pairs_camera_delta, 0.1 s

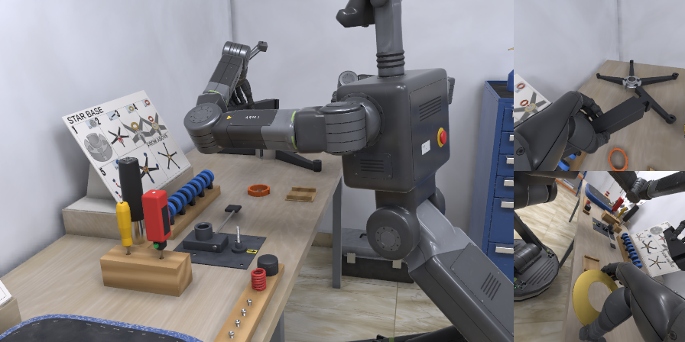R 258 -94 1669, 0 96 27, -67 20 -71, 96, tips 17 -14 121, 22 112 121, 4 111 123, -13 109 121, -28 102 104. L -30 -208 1556, 38 78 50, 54 25 -81, 26, tips 16 -26 124, 20 -69 126, 4 -67 125, -13 -65 121, -28 -64 109. Base. Camera 591, -4 -95 -32

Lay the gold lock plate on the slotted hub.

R: position x=+0 y=-1 z=+0 thumb thumb_x=-2 thumb_y=+11 thumb_z=+2 index index_x=-1 index_y=-9 index_z=+3 middle middle_x=+0 middle_y=-10 middle_z=+2 ring ring_x=+1 ring_y=-3 ring_z=+1 little little_x=+0 little_y=+0 little_z=+0 | L: position x=+25 y=+24 z=+42 rotation rx=+0.4 ry=+1.8 rz=+0.9 grip=-14 thumb thumb_x=+3 thumb_y=-32 thumb_z=-13 index index_x=+0 index_y=+16 index_z=-4 middle middle_x=+1 middle_y=+8 middle_z=-3 ring ring_x=+0 ring_y=+5 ring_z=-2 little little_x=+0 little_y=-1 little_z=+0 | base forward=+0 left=+0 turn_left=+0.0
